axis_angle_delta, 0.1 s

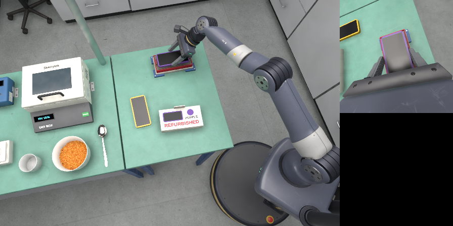R 788 -121 66, 43 45 -78, 72 -70 -1, 72. Base. Camera 454 383 977, 19 -27 -94, -83 -56 -1

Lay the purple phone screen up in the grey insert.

position: 0.0 -0.1 -0.5; gripper: 6.4
base: 0.0 0.0 0.0
